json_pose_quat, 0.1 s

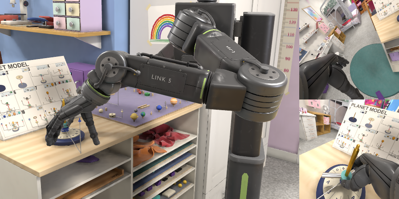R 567 -7 66, 14 41 -90, 94 -34 0, 15, tips 13 20 104, 13 56 105, 6 38 52, -8 35 47, -18 35 42. L 287 471 216, 0 0 -100, -99 -17 0, 81, tips 13 10 103, 18 -89 104, 3 -90 105, -11 -90 102, -24 -88 86. Base. Camera -57 1151 525, 23 -93 -27, -97 -25 2
{"right": {"position": [0.567, -0.007, 0.066], "rotation": [0.127, -0.797, -0.562, -0.180], "gripper": 0.015, "thumb": [0.013, 0.020, 0.104], "index": [0.013, 0.056, 0.105], "middle": [0.006, 0.038, 0.052], "ring": [-0.008, 0.035, 0.047], "little": [-0.018, 0.035, 0.042]}, "left": {"position": [0.287, 0.471, 0.216], "rotation": [0.002, -0.765, 0.643, 0.000], "gripper": 0.081, "thumb": [0.013, 0.010, 0.103], "index": [0.018, -0.089, 0.104], "middle": [0.003, -0.090, 0.105], "ring": [-0.011, -0.090, 0.102], "little": [-0.024, -0.088, 0.086]}, "base": [0.000, 0.000, 0.000]}

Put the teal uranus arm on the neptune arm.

{"right": {"position": [0.568, -0.006, 0.062], "rotation": [0.128, -0.797, -0.562, -0.181], "gripper": 0.000, "thumb": [0.014, 0.036, 0.100], "index": [0.015, 0.041, 0.101], "ring": [-0.009, 0.034, 0.048]}}
